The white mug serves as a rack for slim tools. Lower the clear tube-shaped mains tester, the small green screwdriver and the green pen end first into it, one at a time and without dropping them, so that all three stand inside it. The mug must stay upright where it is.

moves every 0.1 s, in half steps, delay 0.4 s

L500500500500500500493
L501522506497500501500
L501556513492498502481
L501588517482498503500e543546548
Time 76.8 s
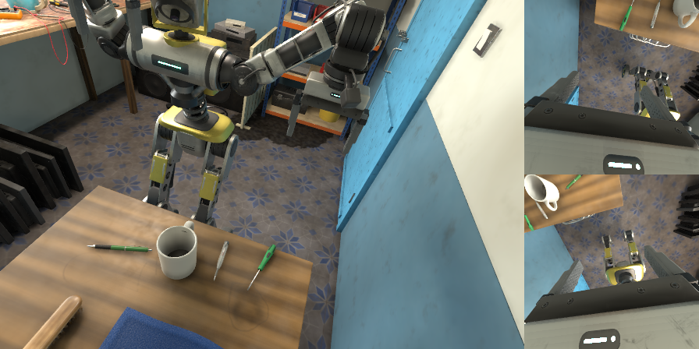C542 R432552392500600500404500529110e388517446 L542576365500600500404500528110e556533435

L498610518474496505481e545554564
L487622513468496506500e535552564
L476624508467496508483e522538556
L458614495467496508500
L438600478467496508500
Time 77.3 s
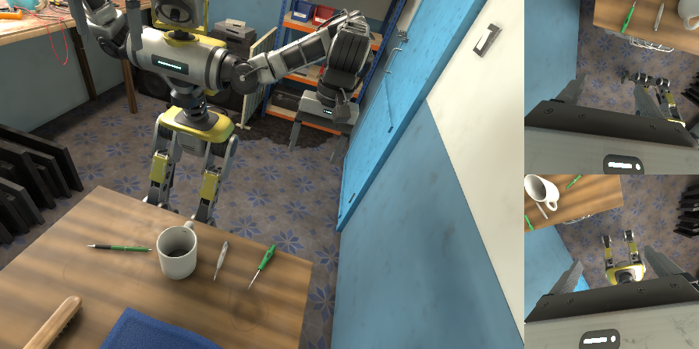C542 R432552392500600500404500529110e388517446 L542590368499600490404501527069e562539440

L415574454467496508500
L400542438467496508500
L398520429469498509500e523576403
L406508427471498508497e525614403
L420510429472498506500e514650405
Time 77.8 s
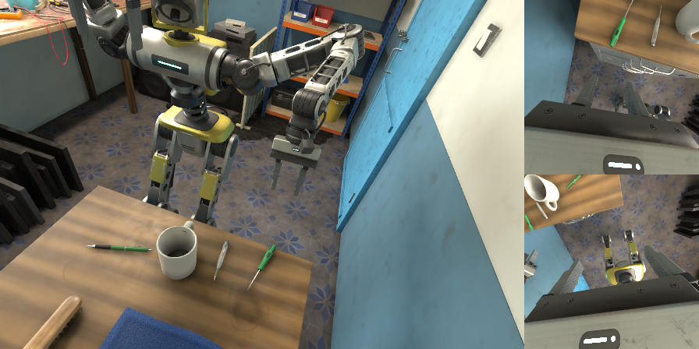C542 R432552392500600500404500529110e388516446 L534618367494593464403502523048e568548450

L437524435475496506500
L453534447480496506500
L473538464486496503500
L486532482492498502500
L495518492497500501500
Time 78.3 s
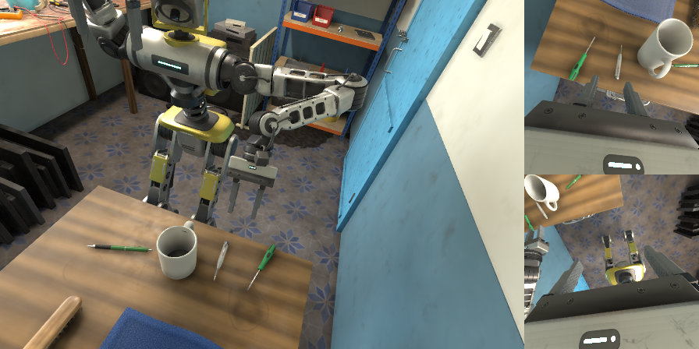C542 R432552392500600500404500529110e388517446 L507625348488578438402501521045e573572425

hold
hold
L499520497
L500540493
L499546490
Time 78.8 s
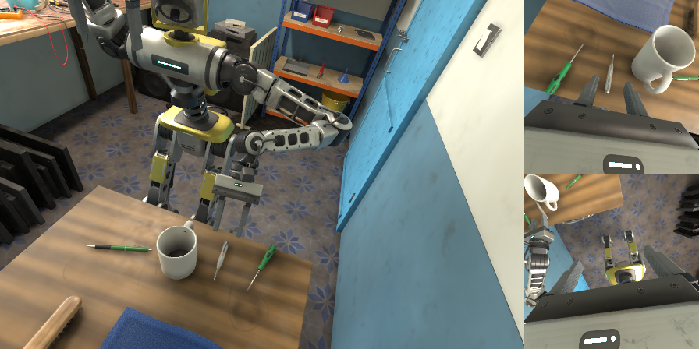C542 R432552392500600500404500529110e388516446 L501633342487572432402500519045e569598418

L499542490
L498532492
L499522494
L499512497
L501508498500500500460
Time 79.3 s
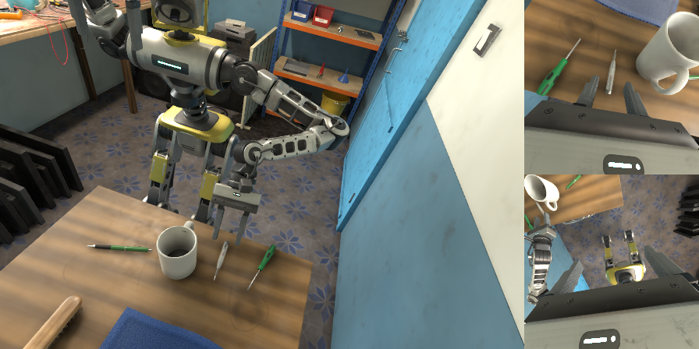C542 R432552392500600500404500529110e388516446 L501640340487572432402500519045e568601418

L500504500500500500460
L500502500500500500473
hold
L500502500
hold
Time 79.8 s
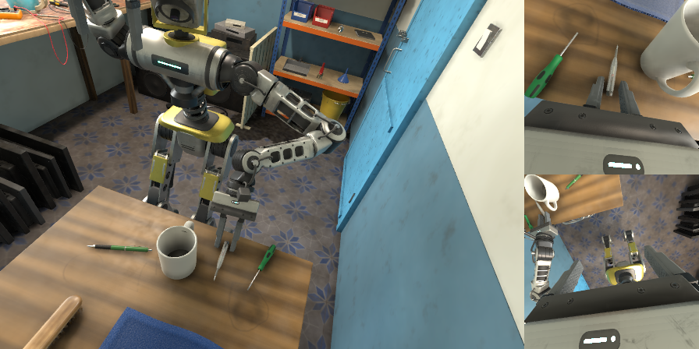C542 R432552392500600500404500529110e388516446 L501645339487572432402500519013e567605418

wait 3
L500482500
L498460499502502497500
L499436497511506486500
L498424499523514474500
L496424502531520465500
L495428504538526462500
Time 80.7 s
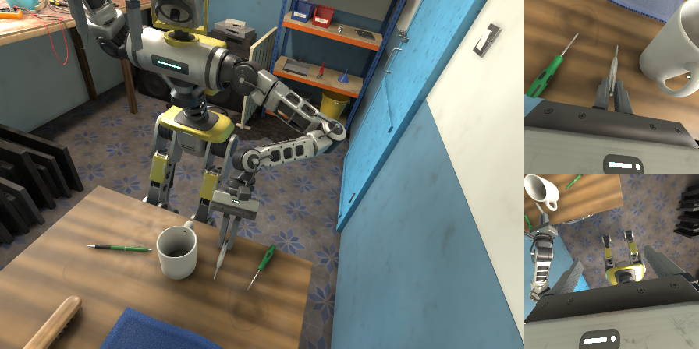C542 R432552392500600500404500529110e388516446 L501643339487572432402500519011e567605418

L492430502540528462500
L488432500539528463500e427466410
L487440499535526470500e447432429
L488448497531522477500e469406452
Re497496501 L489452495529520480500e476390466
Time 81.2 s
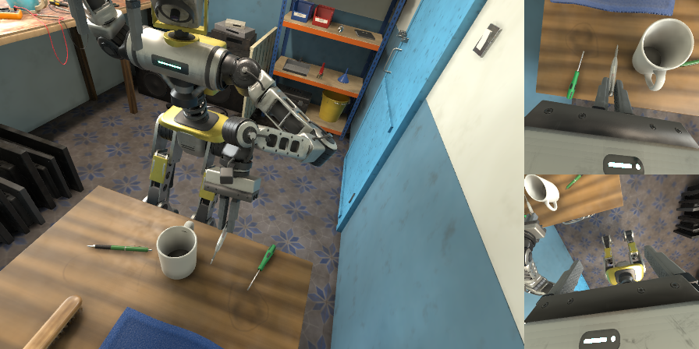C542 R432552392500600500404500529110e388516446 L500624339499589454409519538011e557606403

Re498500499 L485450493532522480500e467382470
L480448490536524480500e449382473
L473448486539526479500e428382476
L466452483542526482500e402386479
L462464478541524483500e387406484
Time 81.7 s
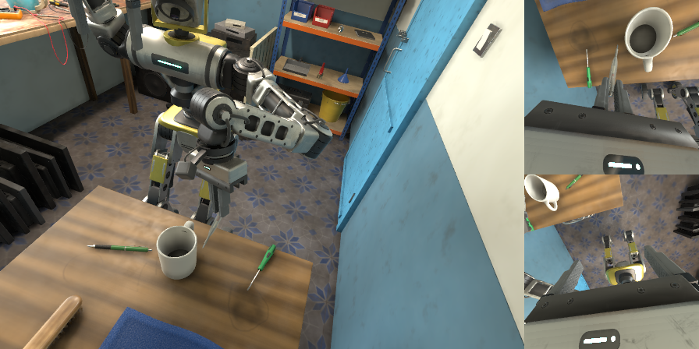C542 R432552392500600500404500529110e387516446 L496609339516597482427524564011e544587386

L463480477535520486500e384436489
L466496479524514492500e404468492
L472506480512508496500e430494492
L482510487506504499500e459504493
Le485504498
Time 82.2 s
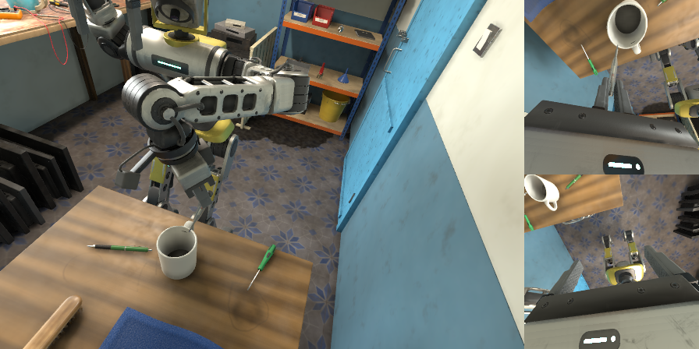C542 R432552392500600500404500528110e388517445 L488598335532594513447507585011e522558380

hold
hold
L500506500
L495530497
L490558494
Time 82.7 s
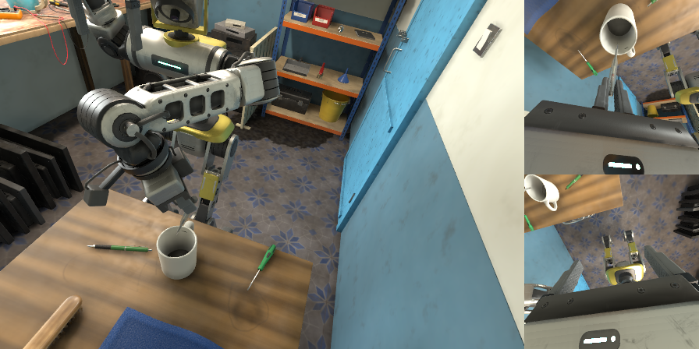C542 R432552392500600500404500529110e388517445 L482599331536591519452500588011e506555378

L485584490
L482596491e486540484
L484584492500502500500
L489562495
L493540496500500500500
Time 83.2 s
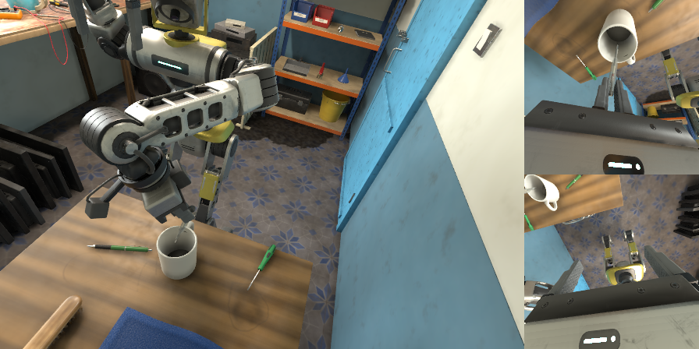C542 R432552392500600500404500529110e388517445 L481607330536591519452500588011e506558377

L495526497
L497516498
L498510499500500500510
hold
hold
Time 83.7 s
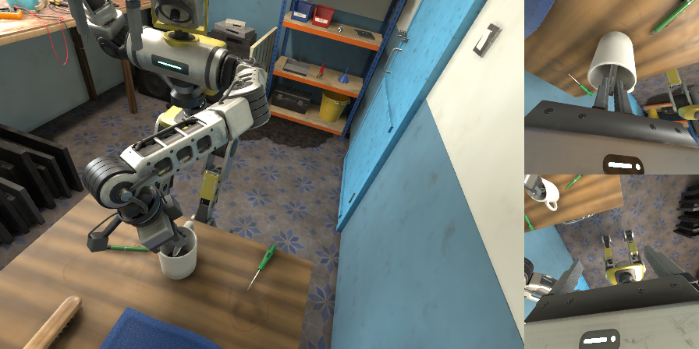C542 R432552392500600500404500529110e388517445 L478625329536591520452500588011e503567374

L500498500
hold
hold
hold
hold
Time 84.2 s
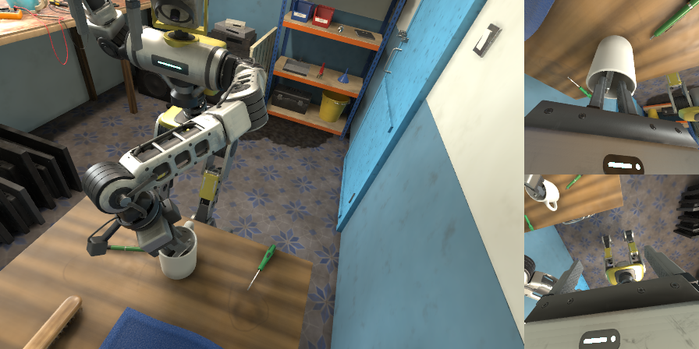C542 R432552392500600500404500529110e388517445 L477627329536591520452500588021e502568374

hold
L504480500
L512462503497498501500
L537458509486494508500
L560466517476490516511e620454530
L580476524465484523500
L585490527458478530512
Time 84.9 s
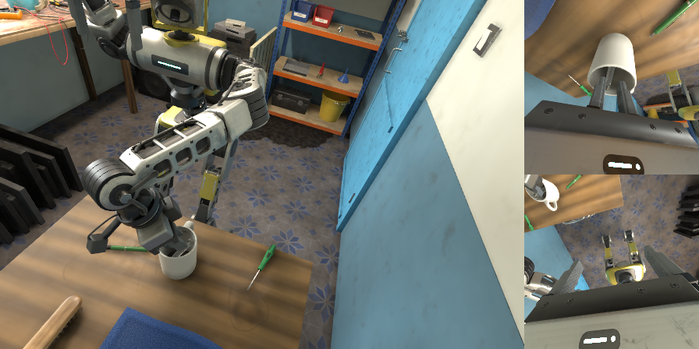C542 R432552392500600500404500529110e388517445 L478623329536591519452500588021e502567374

L586502528454476535500
L589510527455476538503
L589516527456476541500
L587520526456478543500
L584526524461478544500
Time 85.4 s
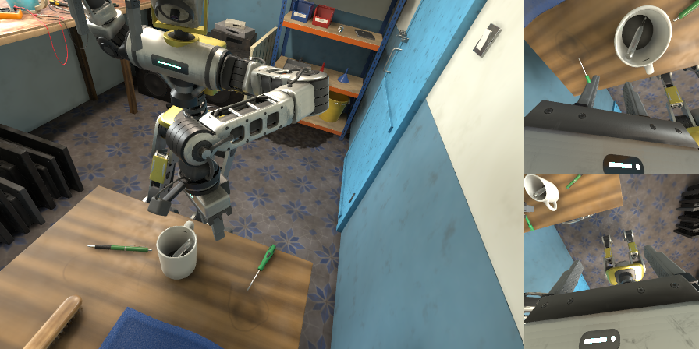C542 R432552392500600500404500529110e387517445 L494617333519598498441513580043e535559384

L581532522463478545500
L569540517467482541500e537596634
L555544511472486537500e515580608
L534542502481490526500
L519540500490494515500
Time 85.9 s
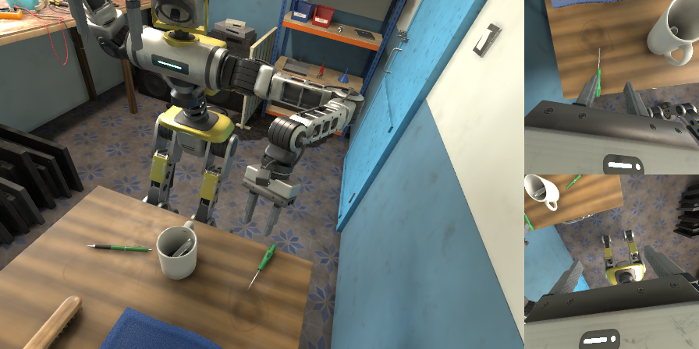C542 R432552392500600500404500529110e387517445 L519622340483588456418512556046e570579417

L507526497496498507500
hold
hold
L500500500
hold
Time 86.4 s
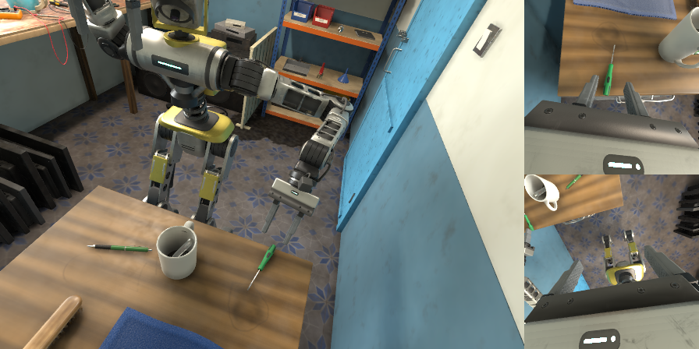C542 R432552392500600500404500529110e388517445 L529633341468572439412500547046e575596441

L499514497
L497532493
L496542491
L495542490e502476482
L497534493e502474485
L498522496e500484486
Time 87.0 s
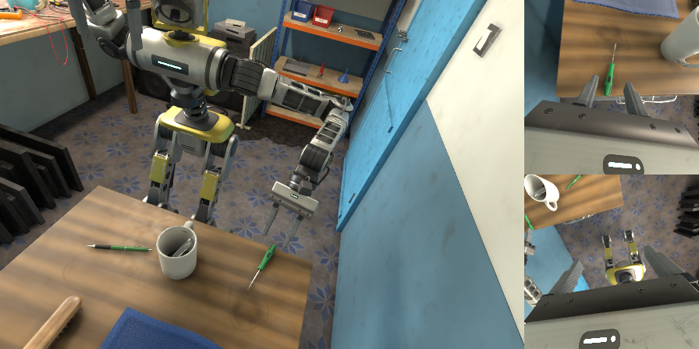C542 R432552392500600500404500529110e388517445 L529635341468572438412500547046e575596441

L498512496e501488491
L499508497
L500506500
hold
hold
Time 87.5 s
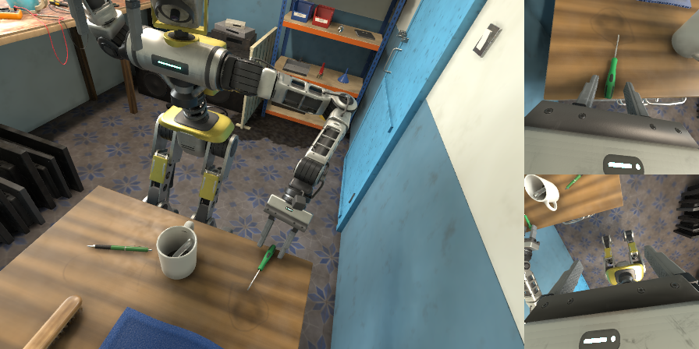C542 R432552392500600500404500529110e388517445 L528644339468572439412500547046e576592437

L498500499500500500460
L500500500500500500460
L500502500500500500463
hold
hold
hold
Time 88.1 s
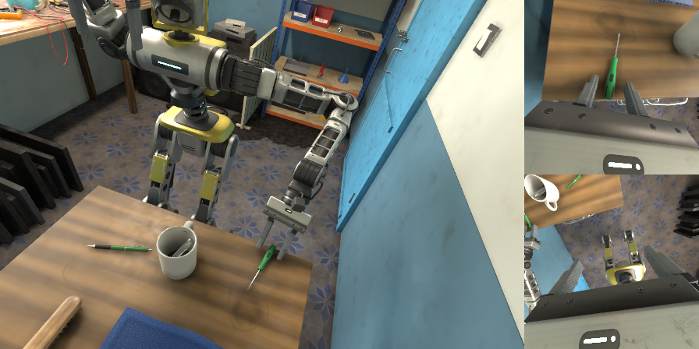C542 R432552392500600500404500529110e388517445 L528645339468572439412500547037e576590436

L500482500
L498458499500502496500
L494432499504508479500
L489416498505516461500
L483414494507522450500
L476420492511524448500
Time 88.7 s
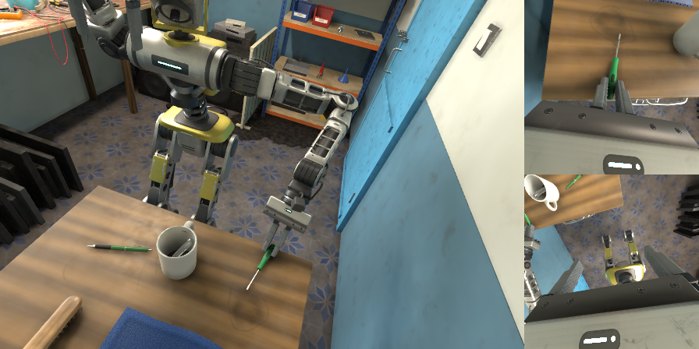C542 R432552392500600500404500529110e388517445 L528644339468572439412500547015e576590437

L469424490514526447500
L463426491517526447500
L457432490518528448500e450436403
L452436486520528449500e440426408
L446442485521528452500
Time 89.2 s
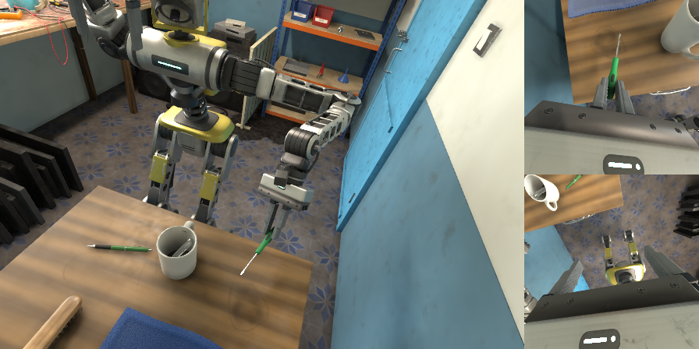C542 R432552392500600500404500529110e388517445 L525623338486583446424526560015e574585426

L440448483522528453500
L435452483527528453500
L433458482529528454500
L431466483531528458500e383442446
L432472481531526462500e379444460
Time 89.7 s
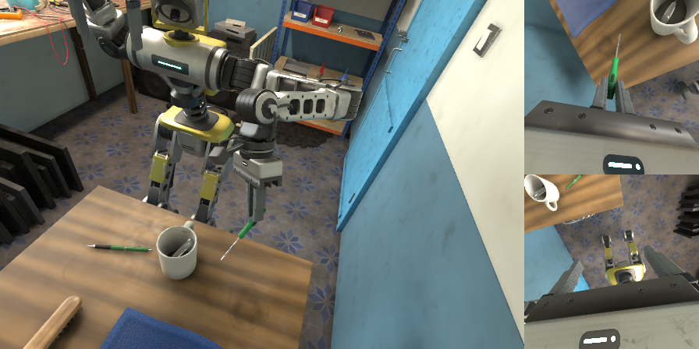C542 R432552392500600500404500529110e388517445 L513605335516591461460542581015e559568401

L435476483526522466500e384452475
L441484485520518475500e398470481
L455490486514512485500
L465496488507506493500
L481500493
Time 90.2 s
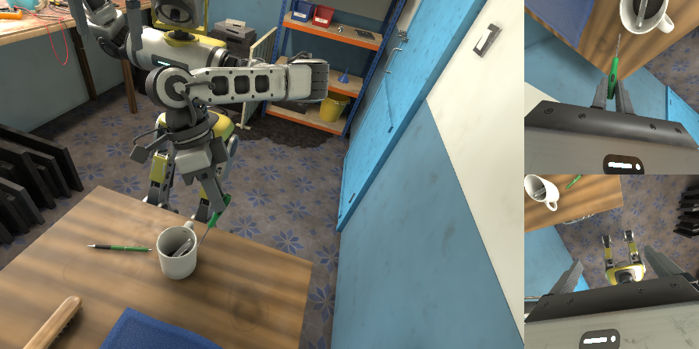C542 R432552392500600500404500529110e388517445 L495595330544587478497526596015e529552385

hold
L500500500
hold
L500506500
L497530498
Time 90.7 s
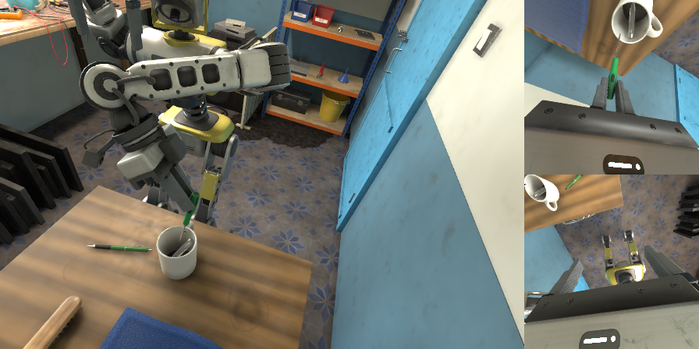C542 R432552392500600500404500529110e388517445 L484592327554582483509515598015e511548382

L493558496
L490584494
L489596495e492536483
L490584496
L492562497
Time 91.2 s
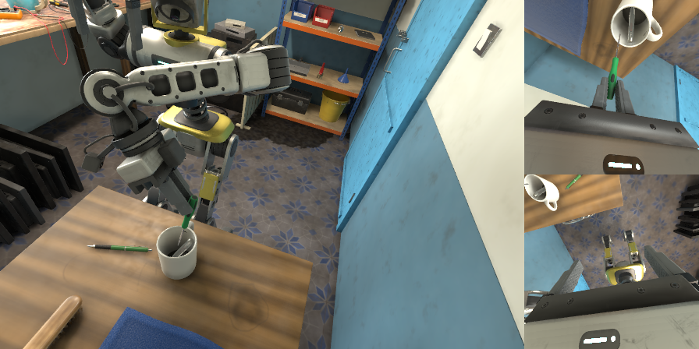C542 R432552392500600500404500529110e388517445 L483597327554582482509515598015e511549381

L495540497
L497526498
L497516498
L498508499500500500510
hold
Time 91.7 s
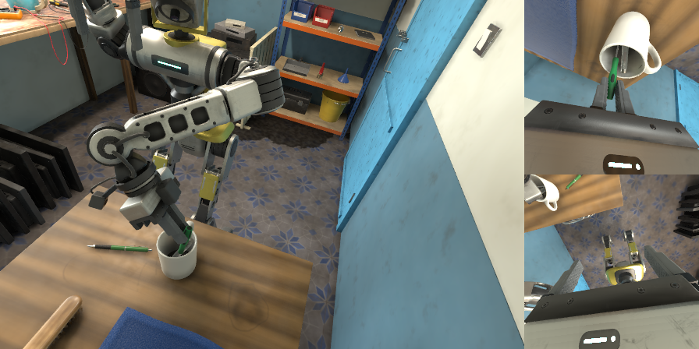C542 R432552392500600500404500529110e388517445 L481617326554582483509515598015e509558377

hold
hold
hold
L500498500
hold
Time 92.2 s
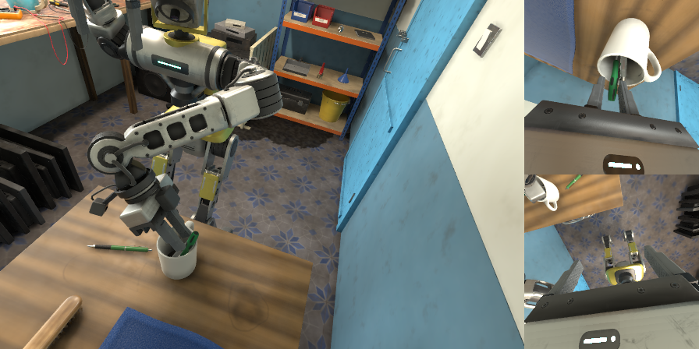C542 R432552392500600500404500529110e388517445 L480620325554582482509515598025e508560376

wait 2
L492486502
L478472505
L450464509501500506500
L423468513504498509512e448488503
L402484517507496516500e433498501
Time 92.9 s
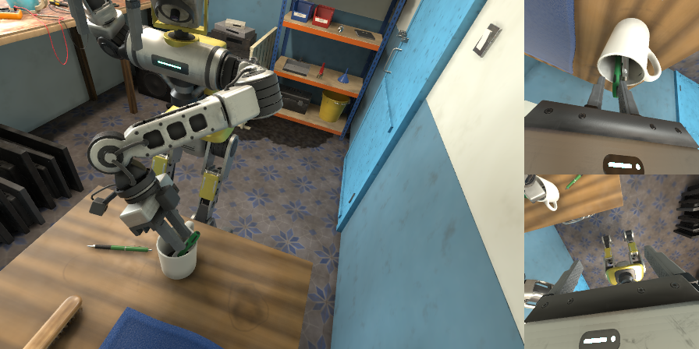C542 R432552392500600500404500529110e388517445 L480620325554582483509515598025e508560376

L388504517510494522510e426514501
L384524515510494525500e425530500
L387538514510494525500e425536503
L396550515508494524500
L407556513510494522500
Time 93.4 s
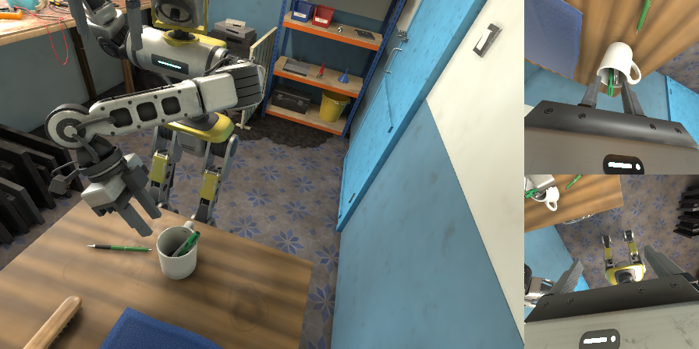C542 R432552392500600500404500529110e388516445 L462613329547587487506512599045e498558377

L431558509509496520500
L452556505507496516500
L475546503503498511500
L487534501501500506500
L497518501
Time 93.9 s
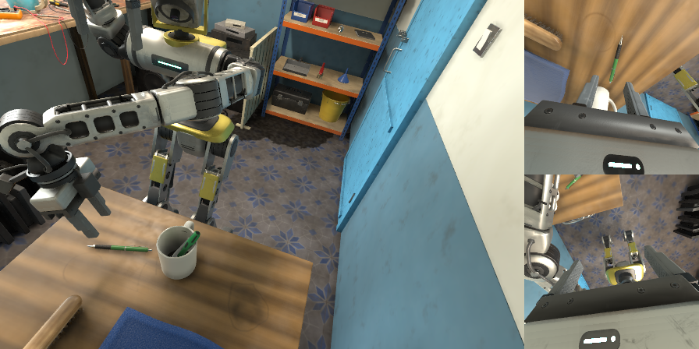C542 R432552392500600500404500529110e388517445 L435625333527596498499503600046e478568378

hold
L500500500
hold
L500504500
L503520499
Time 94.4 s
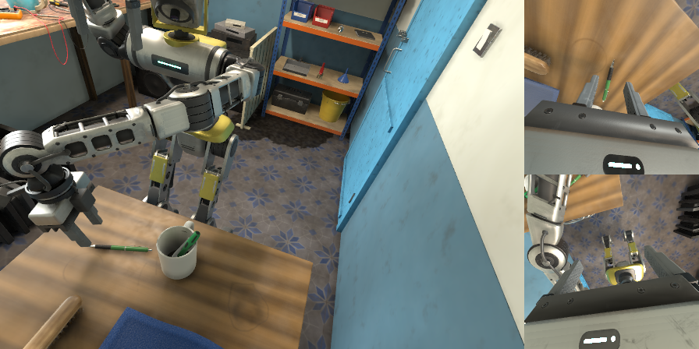C542 R432552392500600500404500529110e388517445 L429634334521598501497500600046e474576378

L506536499
L506544499
L504542500
L502532501
L502522501
L501512498e499500502
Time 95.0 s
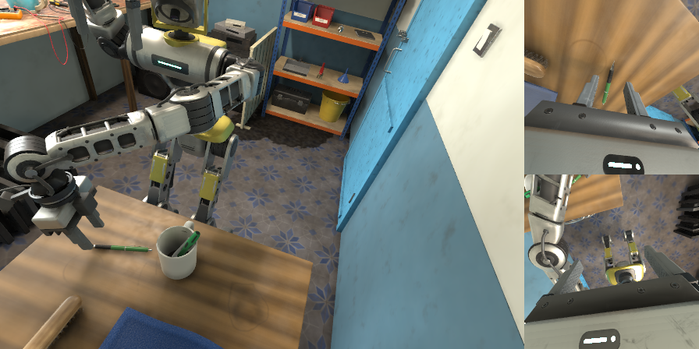C542 R432552392500600500404500529110e388517445 L430638334521598501498500600046e475578378

L501508498500500500460
L500504500500500500460
L499504502500500500472
hold
hold
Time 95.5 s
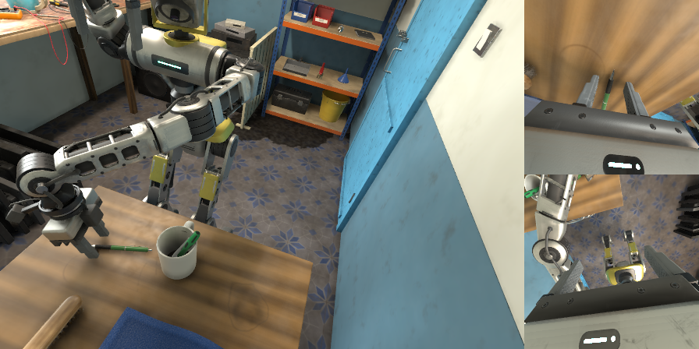C542 R432552392500600500404500529110e388517445 L431646334521598501497500600046e475581378

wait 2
L500478500499498502500
L501454498499498506500
L505428496489492521500
L508414495482488536500e609434481
L514404492479484548500e630434489
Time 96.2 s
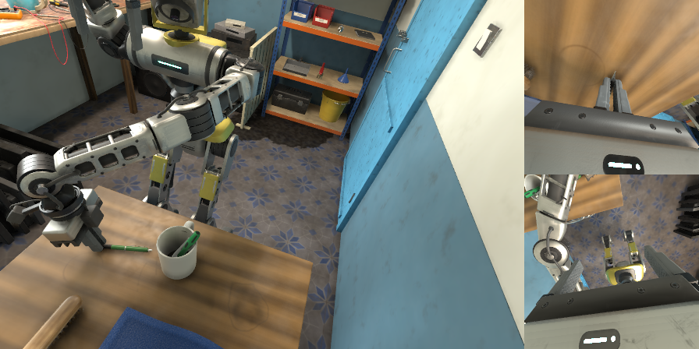C542 R432552392500600500404500529110e388516445 L431646334521598500497500600008e475581378

L520402494478482554500
L530402493478480557500
L542404493481482561500
L552410492482484562500
L562418491483484560500
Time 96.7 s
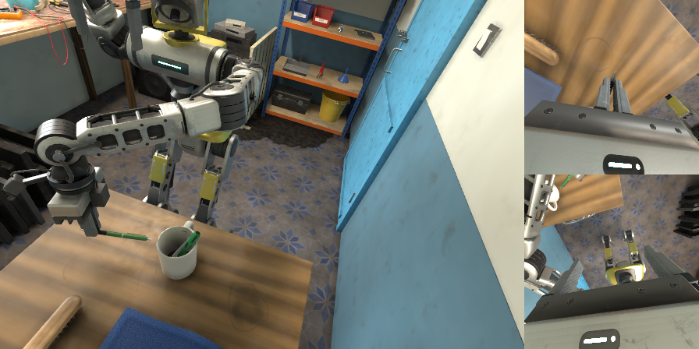C542 R432552392500600500404500529110e388517445 L432627332498599490488510599008e495568374

L571428492486486560500
L577438494488488561500e620538572
L577450494491490556500
L571462492492492547500
L558478494494494532500
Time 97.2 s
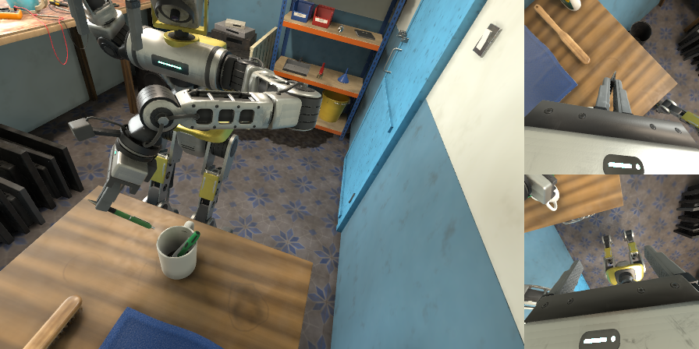C542 R432552392500600500404500529110e388517445 L444603330450581469464514592008e534567382

L547490496498496518500
L529496499
hold
hold
L498500499
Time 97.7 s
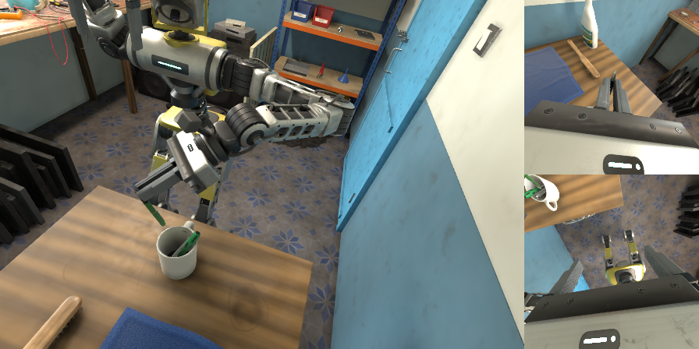C542 R432552392500600500404500529110e388517445 L463590329423548458452501588008e558577399

L500500500
L502520501
L505550503
L511580505
L513596506
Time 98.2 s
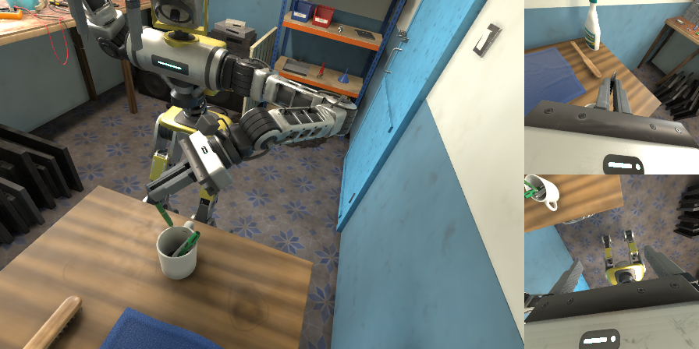C542 R432552392500600500404500529110e388517445 L467590328422546457452500588008e560578401

L510590506
L508570505
L508548503
L503530502
L502518501
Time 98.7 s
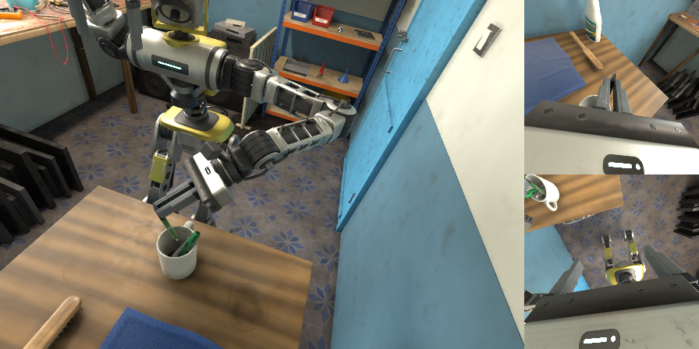C542 R432552392500600500404500529110e388517445 L468605329422546457452500588008e563583403

L502512501500500500511
hold
L500498500
hold
hold
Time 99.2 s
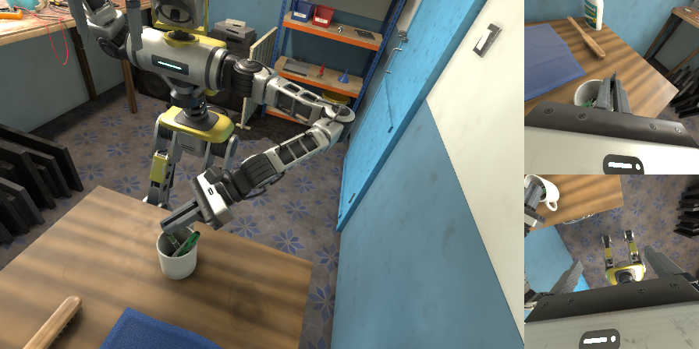C542 R432552392500600500404500529110e388517445 L470617330422546457452500588008e563586405

hold
L510486506
L521468515500500500506
L534442528
L542424543500502500540
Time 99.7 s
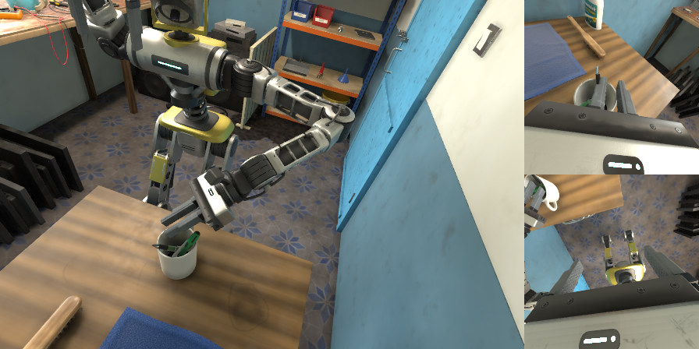C542 R432552392500600500404500529110e388517445 L470617330422546457452500588019e563586405

L542414557500502500540
L536416567500500500525
L528430569
L519448564
L510468551
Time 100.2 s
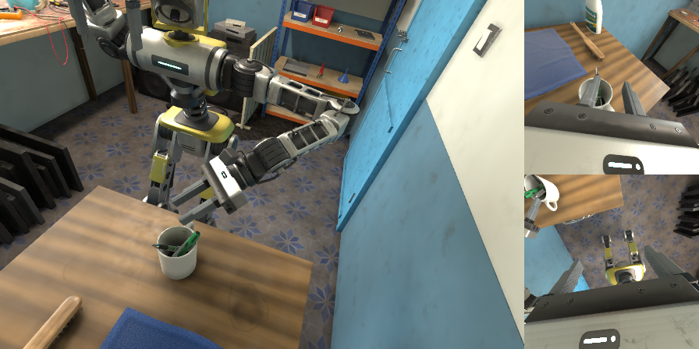C542 R432552392500600500404500529110e388517445 L477606336422546457452500588055e568583413

L507484538
L503496521
hold
hold
hold
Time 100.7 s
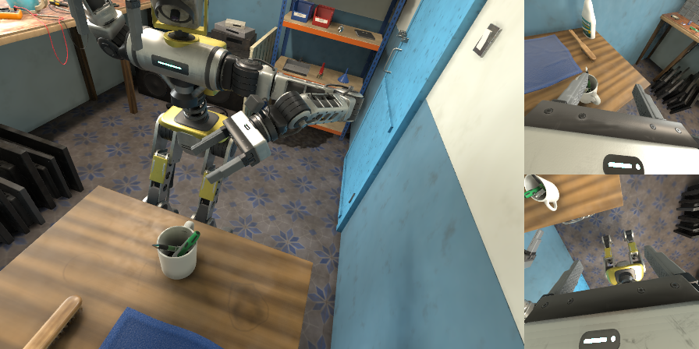C542 R432552392500600500404500529110e388517445 L484590352422546457452500588080e574582427

hold
hold
hold
hold
hold
